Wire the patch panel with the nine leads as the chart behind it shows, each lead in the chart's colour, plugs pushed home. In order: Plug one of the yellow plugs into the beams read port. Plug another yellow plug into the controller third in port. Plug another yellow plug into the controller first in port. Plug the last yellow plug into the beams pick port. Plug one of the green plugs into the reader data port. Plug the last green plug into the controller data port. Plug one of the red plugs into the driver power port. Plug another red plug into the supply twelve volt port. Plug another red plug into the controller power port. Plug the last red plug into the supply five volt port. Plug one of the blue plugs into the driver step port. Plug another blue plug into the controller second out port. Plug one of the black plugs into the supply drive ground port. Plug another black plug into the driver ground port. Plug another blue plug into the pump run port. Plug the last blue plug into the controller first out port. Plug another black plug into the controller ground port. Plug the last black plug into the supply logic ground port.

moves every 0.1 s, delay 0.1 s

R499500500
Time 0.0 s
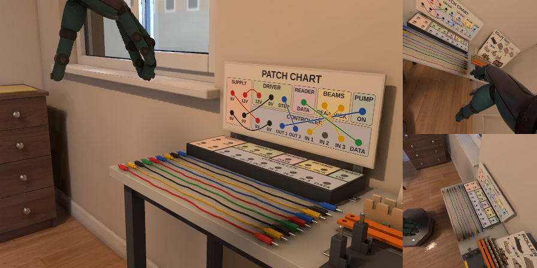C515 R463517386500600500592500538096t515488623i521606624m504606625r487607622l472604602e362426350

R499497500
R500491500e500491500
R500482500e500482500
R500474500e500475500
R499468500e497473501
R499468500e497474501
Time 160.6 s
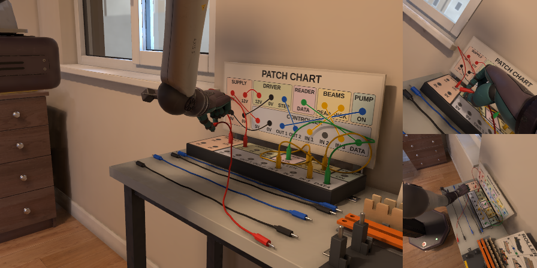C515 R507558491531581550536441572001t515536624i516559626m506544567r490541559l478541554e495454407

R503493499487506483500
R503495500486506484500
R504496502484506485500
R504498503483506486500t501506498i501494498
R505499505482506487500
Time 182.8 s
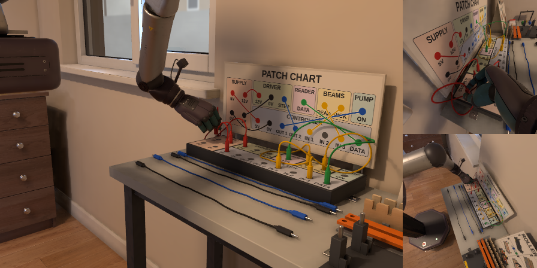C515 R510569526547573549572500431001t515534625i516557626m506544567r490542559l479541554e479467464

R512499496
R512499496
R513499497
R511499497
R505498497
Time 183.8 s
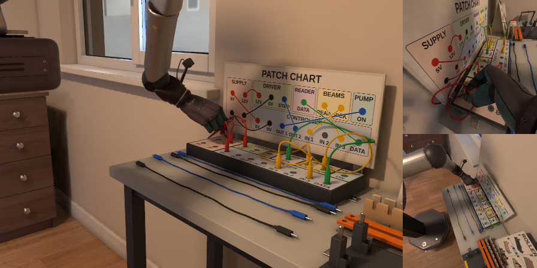C515 R512569525547573549572500431001t515534625i516557626m506544567r490542559l479541554e480466463

R495499500
hold
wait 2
R501499498501500501500
R501500498502500503500
hold
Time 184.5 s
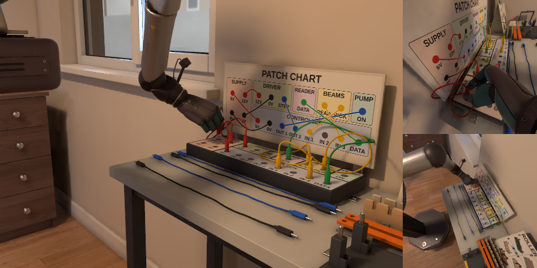C515 R511569525547573549572500431001t515534625i516557626m506544567r490542559l479541554e480466463

R500501499
R500503499501500501500
R500504499
hold
hold
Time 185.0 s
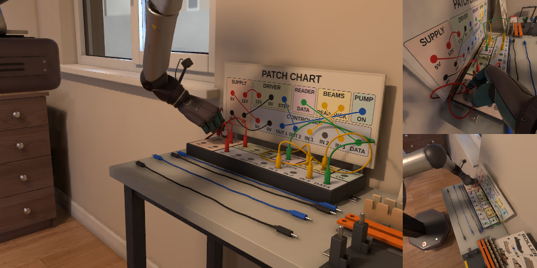C515 R511570525545574551572504431001t515534625i516557626m506544567r490542559l479541554e481466462

hold
R500500499t501509497i501492497l500499501
R499501499t501514495i502487495l500499500
R499504499t501518494i502483493m500501498r500501499l500500499
R498507499r500501498l500501498
R498510499t502519493i504481492m500500497
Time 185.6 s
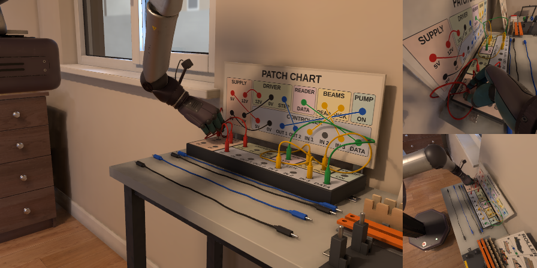C515 R511570525545574551572504431000t515535624i516556625m506544566r490542559l478540554e480467462

R497512500t502522492i504478491m500500498r499501498l500501498
R498510500t502525489i503475488
R499509499t502528488i499473486
Rt503531486i504469483m500500499
Rt503534484i506466481
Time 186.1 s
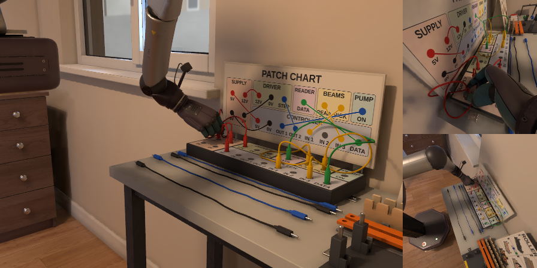C515 R511573525546573551572503431000t516537624i517556626m506545563r490543556l478542551e480469463

Rt504534483
Rr500500499
R497505499
hold
R499502498t502525489i504475487m500500502r500499502l500499501
R500498497t500508497i501492496m500499507r500499504l501499503
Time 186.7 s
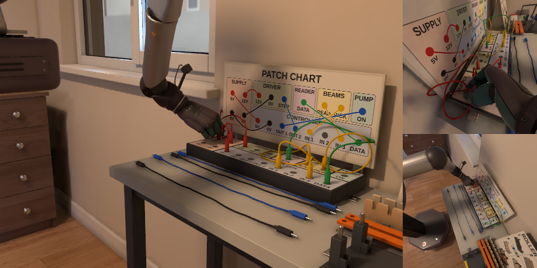C515 R511573525545573551572503431000t516537624i517556626m506545563r490543556l478542551e480469463

R500496496t499496500i499505499r500498508l501498507
R499492496t499494500i498507500m500499508r500499505l501499504
R496485493t499495500i498507500e503490494
R493477490r500500502l500500502e504482490
R490468487499497500500t500499500i500501500m500500502
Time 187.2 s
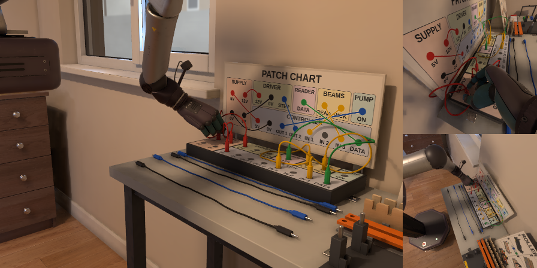C515 R510570524545574551572504431008t515530624i515563625m506543573r490541563l478540556e481467462

R489461485499492501500t500501500r500500502
R487462486499486502500r500500502l501500501
R487467486498482502500
R486477488498480502500r500499501l500500501
R486484489498479502500
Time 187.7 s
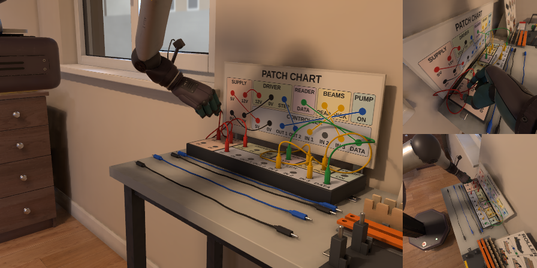C515 R504554518532576557585504447007t515531624i515563625m506543574r490541566l479540559e482448451

R484492489499479502500
R482497490499478502500i500499500
R480502490499478501500
R479506490499478501500e507499481
R478510489500479501500
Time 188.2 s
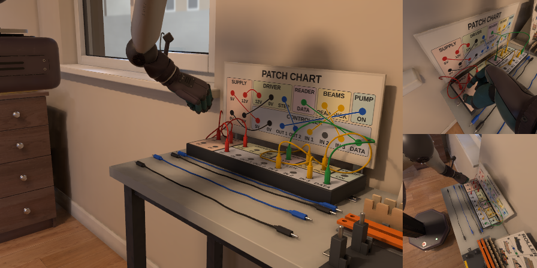C515 R496553515513577562597505474007t515531624i516563625m506543574r490540566l478540559e483442444

R477512489501479501500
R476514489501479501500
R476516489501478500500
R477518489501478500500
R477519489501478499500
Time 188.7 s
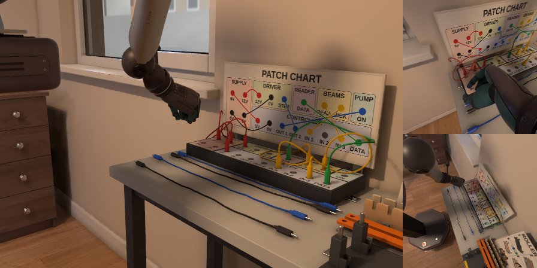C515 R485559510491577563600506507007t515531624i516563625m506543574r490540566l478540559e487445436

R479519489501479499500
R480519489502479499500
R481520490502479499500
R483521489502479498500
R485522490501479498500
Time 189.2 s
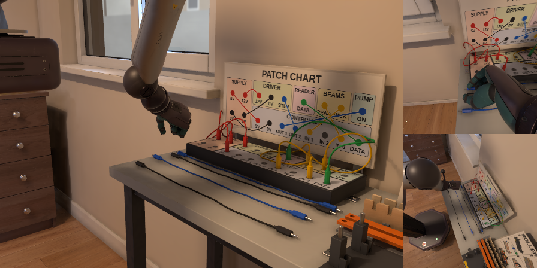C515 R476568506472576558592504539007t515531624i516563625m506543574r490540566l478540559e493454428

R487523491501479498500
R490525492501482498500
R494524494501487498500
R497517496501493499500
hold
